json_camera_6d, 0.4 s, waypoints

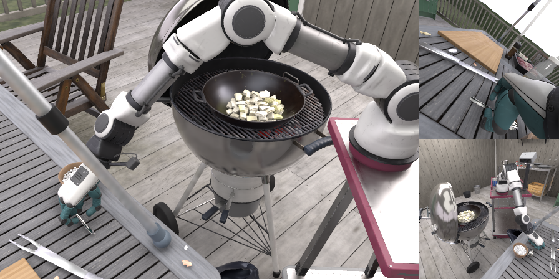R -301 190 979, -8 82 57, -69 36 -62, 10, tips 18 29 106, 17 65 108, 6 43 74, -10 40 66. Camera 1508, 5 -80 -60
{"arm": {"position": [-0.301, 0.190, 0.979], "rotation": [0.715, 0.449, -0.537, -0.694, 0.362, -0.622], "gripper": 0.010, "thumb": [0.018, 0.029, 0.106], "index": [0.017, 0.065, 0.108], "middle": [0.006, 0.043, 0.074], "ring": [-0.010, 0.040, 0.066]}}

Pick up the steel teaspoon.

{"arm": {"position": [-0.304, 0.208, 0.990], "rotation": [0.715, 0.450, -0.536, -0.694, 0.361, -0.623], "gripper": 0.011, "thumb": [0.018, 0.028, 0.107], "index": [0.018, 0.065, 0.108], "middle": [0.006, 0.043, 0.074], "ring": [-0.010, 0.040, 0.066]}}
